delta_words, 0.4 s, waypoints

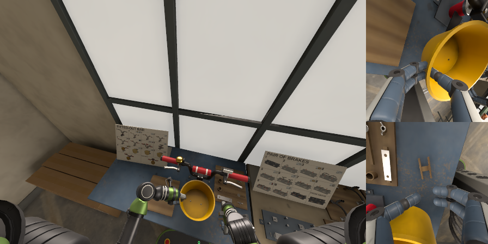R 213 811 110, 0 100 -1, -4 -1 -100, 22, tips 0 -20 130, 12 19 131, -12 19 131. L -16 779 188, 39 92 2, 92 -39 6, 0, tips 0 7 144, 12 -6 146, -12 -7 145. Base. Camera 1704, 0 69 72, 100 0 0

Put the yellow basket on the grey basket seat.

R up 1 tipaway 0 open 1t500500500i500501500m500501500 L down 8 tipright 1t500472482i500527484m500525486 B500500500
